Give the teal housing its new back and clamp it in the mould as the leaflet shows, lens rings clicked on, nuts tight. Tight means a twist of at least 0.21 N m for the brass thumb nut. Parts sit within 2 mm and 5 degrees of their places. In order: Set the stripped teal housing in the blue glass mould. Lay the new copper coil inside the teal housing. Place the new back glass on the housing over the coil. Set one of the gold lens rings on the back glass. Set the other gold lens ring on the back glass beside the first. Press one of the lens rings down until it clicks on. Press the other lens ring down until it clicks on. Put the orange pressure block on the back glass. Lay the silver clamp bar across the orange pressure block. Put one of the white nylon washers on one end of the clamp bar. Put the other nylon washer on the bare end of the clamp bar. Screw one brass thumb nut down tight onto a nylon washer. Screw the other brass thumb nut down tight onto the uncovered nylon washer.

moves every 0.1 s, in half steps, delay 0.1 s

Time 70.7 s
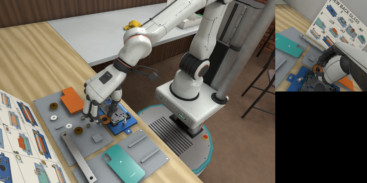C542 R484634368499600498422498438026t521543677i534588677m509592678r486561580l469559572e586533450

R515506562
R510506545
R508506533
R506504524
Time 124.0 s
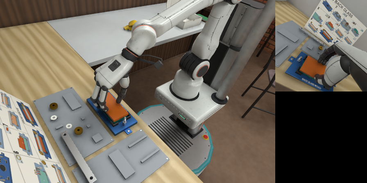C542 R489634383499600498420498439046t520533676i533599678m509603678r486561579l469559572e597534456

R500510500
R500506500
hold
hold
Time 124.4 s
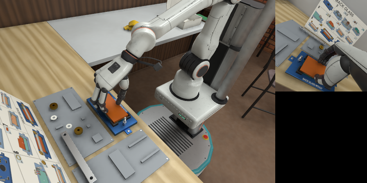C542 R489636383499600498420498439046t520533676i533599678m509603678r486561579l469559572e596534456

hold
hold
R501500503
hold
hold
Rt503518496m500489497
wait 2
Rt502516497i500494499m499490497r500500501l500500501
Rt502508498i500499499m499495498r500498506l500500504
Rt501498500i500504500m500501499r500497512l501497509
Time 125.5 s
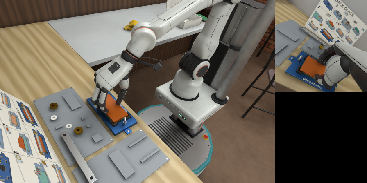C542 R489636383499600498420498440046t520533676i533599678m509603678r486561579l469559572e596534456

Rt501495500i501506500m500503499r500499508l501496509
R500498500t501494501i501506501r500499503l500498504
Rt501493501r500500503l500500502
R500496500l501500503
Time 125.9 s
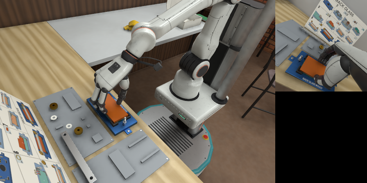C542 R489636383499600498420498439053t521530676i534604678m509605677r486558589l469556581e596534456

R500492500t500499500l501500502
R500482500t500501500r500499502l501500502
R501474503
R501472503t500501500l500499501
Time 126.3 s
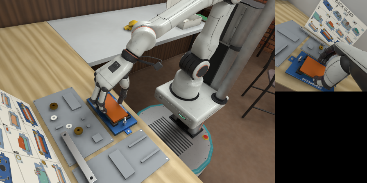C542 R489634383499600498420498439058t522526677i534605678m509606677r486558593l470556584e596534456

R499478502
R500488500
hold
hold
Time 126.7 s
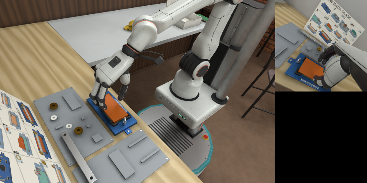C542 R489630383499600498420498439057t522527677i534605678m509606677r486557594l469555585e598534457

hold
R492500482t500506500i500494500m500495501
R481500460t500512500i500488500m500490501
R472500440t500512500m500489500
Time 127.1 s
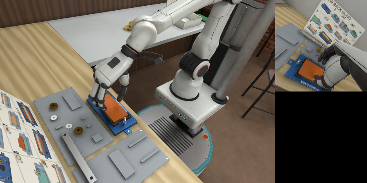C542 R488630380499600498420498439051t522530677i534602678m509603678r486557594l469555585e597534456

R466498422500500500500t500504499i499498499m500498499l501500499
R461498412500498500500t499500500i500498500m500498500l501500500
R459500407500498500500t500500499i500498500m500499500
R460502405t500505499i500495499m500496499r500500498l500501499
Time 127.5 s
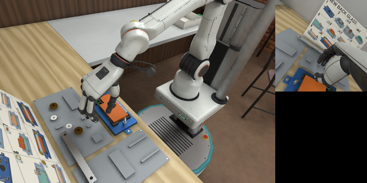C542 R480630363500600500421500439037t521537677i534595678m509596678r486557594l470555584e583533448

R460504405t500502500i500499500m500498500r499500500l500501500
R460508409497498501500t500501500i500499500m500499500
R461512414t500503500i500498500m500498500r500501498l500500498
R469514430t500500501i500501500m500499500r500500501l500499500
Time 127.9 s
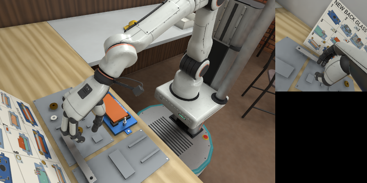C542 R471632343501600501421501438031t522540676i534592678m509593678r485557593l470556584e568536435

R476514446m500500501
R485510462m500501500
R489506474499500504500t500499500l501500501
R492502486
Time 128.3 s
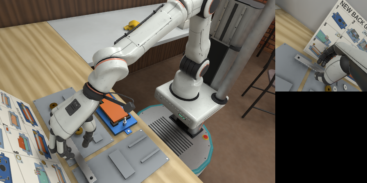C542 R466635332501600501422501438031t522540677i534593678m509593678r486557594l469555584e560540425

hold
hold
hold
hold
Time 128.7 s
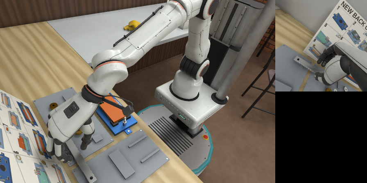C542 R466635330500600500422500438032t521540677i534593678m509593678r486557594l470555585e559541424

hold
R501496503
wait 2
R501498503
hold
R501500503
R501506503499498497500
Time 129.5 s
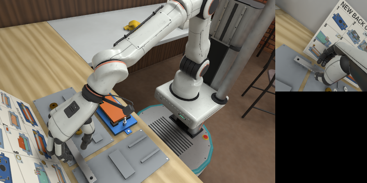C542 R466635330499600500422500438032t521540677i534593678m509593678r486557594l470555585e559541424

R501516503
R501524503
R501526503
R501518503
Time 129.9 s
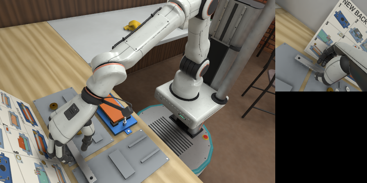C542 R466638331501600500422501437032t521540677i534593678m509593678r486557594l470555585e559541424

R501510503
R502502501
R502500501
hold
